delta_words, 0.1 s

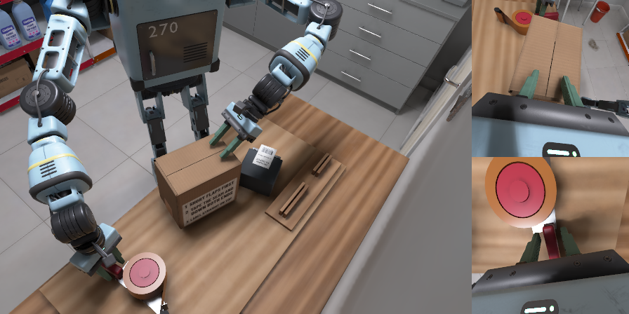R -251 881 310, 23 97 -12, -46 0 -89, 40. L 10 719 599, -60 68 -41, -56 0 83, 45. Base. Camera 938, 6 78 62, 100 -8 0

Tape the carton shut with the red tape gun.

R down 23 near 1 tipaway 0 close 3 L right 1 down 13 away 1 tipaway 1 tipright 1 B500500500
